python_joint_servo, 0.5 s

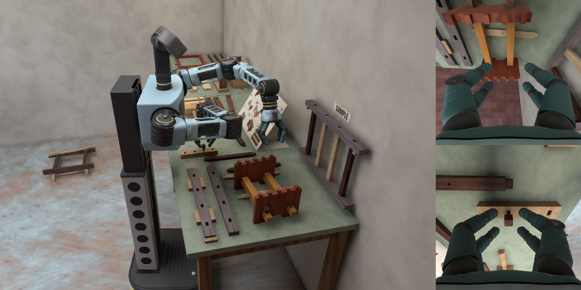R joints 82 -17 -104 98 -102 69 105, 205 192 87, -4 19 -98, -98 -21 0, 32, tips 18 -24 131, 19 24 131, -19 24 131, -19 -24 131. L joints 104 9 -95 77 -73 70 83, 504 -91 272, 10 -33 -94, 96 28 0, 52, tips 19 34 131, 19 -34 131, -19 -35 131, -19 34 131. Torso joints 715. Base. Camera 253 -1308 1010, 1 85 -53, 100 -2 0
right.servo_j([1.433, -0.301, -1.811, 1.706, -1.783, 1.210, 1.835])
right.gripper.move(0.032)
right.move_thumb(0.018, -0.024, 0.131)
right.move_index(0.019, 0.024, 0.131)
right.move_middle(-0.019, 0.024, 0.131)
right.move_ring(-0.019, -0.024, 0.131)
left.servo_j([1.823, 0.159, -1.658, 1.347, -1.283, 1.227, 1.450])
left.gripper.move(0.052)
left.move_thumb(0.019, 0.034, 0.131)
left.move_index(0.019, -0.034, 0.131)
left.move_middle(-0.019, -0.035, 0.131)
left.move_ring(-0.019, 0.034, 0.131)
torso.move(0.715)
base.move(0.000, 0.000, 0.000)

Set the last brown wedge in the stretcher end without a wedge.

right.servo_j([1.389, -0.316, -1.874, 1.662, -1.817, 1.170, 1.835])
right.move_index(0.019, 0.025, 0.131)
right.move_ring(-0.019, -0.023, 0.131)
left.move_middle(-0.019, -0.034, 0.131)
